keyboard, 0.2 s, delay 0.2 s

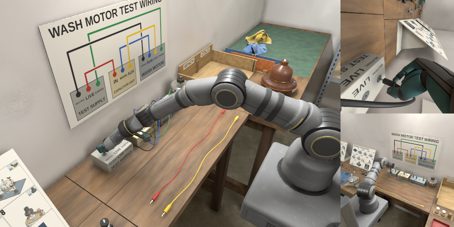R -251 648 668, -62 66 43, -57 1 -82, 6, tips 13 26 104, 13 53 105, 5 37 62. Base. Camera 742, 0 60 80, 100 0 0

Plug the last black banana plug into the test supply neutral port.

> d1
